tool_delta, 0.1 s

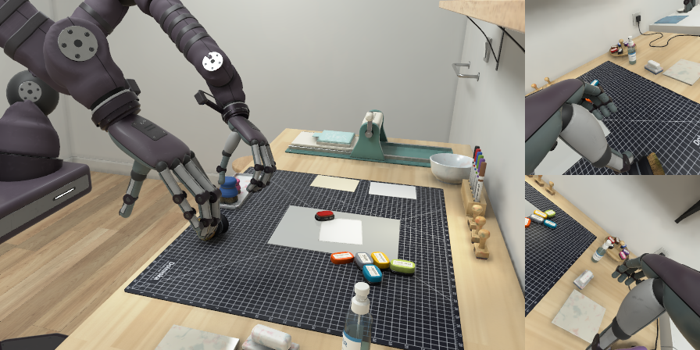R -133 293 618, 0 100 0, 96 0 -29, 114, tips 15 -24 137, 21 109 141, 4 109 141, -13 110 136, -28 111 118. L -52 384 991, -20 92 -32, -80 4 60, 70, tips 15 0 139, 21 -84 141, 4 -85 140, -12 -85 136, -28 -88 120. Camera 527, 0 35 94, 100 -1 0

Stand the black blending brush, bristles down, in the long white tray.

R500500500500500500500 L498537514501515503501t500501500i500500500m500500500r500499500l500500500
